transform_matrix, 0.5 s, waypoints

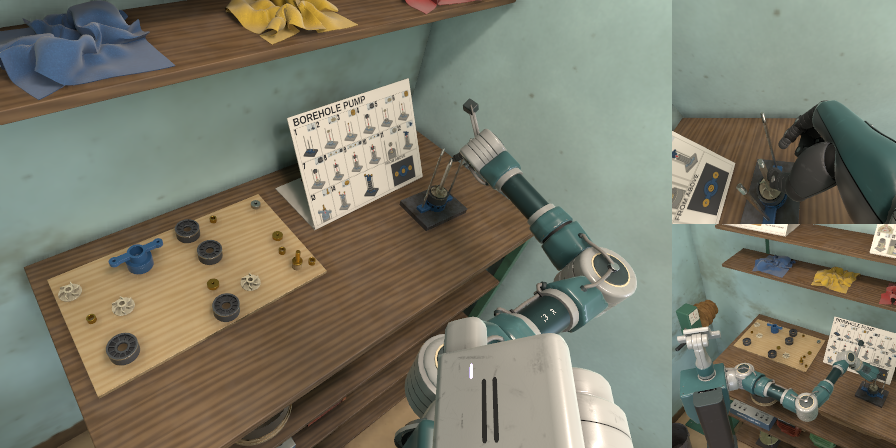R -6 -829 222, 36 -53 -77, -82 -57 0, 15, tips 15 26 124, 16 67 125, 6 44 74, -10 40 66, -22 40 59. Base. Camera 226 129 886, 4 -69 -72, -98 -18 12
matrix: 0.438 -0.823 0.362 -0.006 -0.632 -0.568 -0.527 -0.829 0.640 0.002 -0.769 0.222; gripper: 0.015; thumb: 0.015 0.026 0.124; index: 0.016 0.067 0.125; middle: 0.006 0.044 0.074; ring: -0.010 0.040 0.066; little: -0.022 0.040 0.059
base: 0.000 0.000 0.000

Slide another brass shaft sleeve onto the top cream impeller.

matrix: 0.438 -0.822 0.364 0.059 -0.631 -0.569 -0.527 -0.797 0.641 0.002 -0.768 0.292; thumb: 0.015 0.026 0.125; index: 0.015 0.068 0.126; middle: 0.006 0.043 0.073; little: -0.021 0.040 0.058
base: 0.000 0.000 -0.001
